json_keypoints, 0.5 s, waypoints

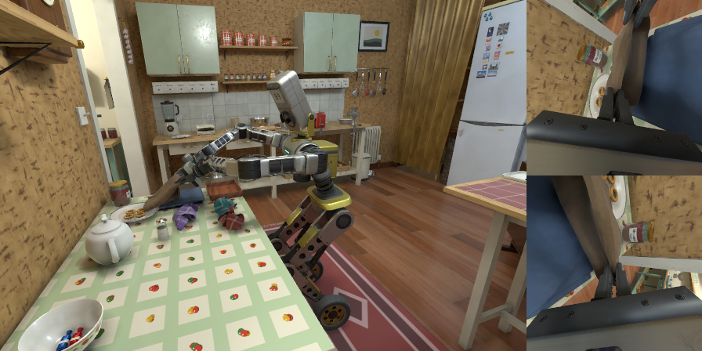R 675 -163 871, 84 9 -54, 53 10 84, 7. L 656 -29 872, 81 -33 -48, -54 -9 -84, 6. Base. Camera 450 1182 1268, -17 -94 -31, -98 19 -4
{"right": {"points": [574.7, -174.2, 935.7, 667.7, -164.8, 859.3, 682.2, -162.2, 882.1]}, "left": {"points": [558.5, 11.2, 929.5, 649.1, -30.0, 861.2, 662.8, -27.6, 882.6]}, "base": [0.0, 0.0, 0.000]}

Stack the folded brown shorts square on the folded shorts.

{"right": {"points": [531.0, -182.3, 912.5, 615.0, -173.8, 826.3, 631.2, -171.0, 846.2]}, "left": {"points": [514.1, 4.4, 905.6, 596.7, -38.2, 828.8, 612.0, -35.6, 847.6]}}
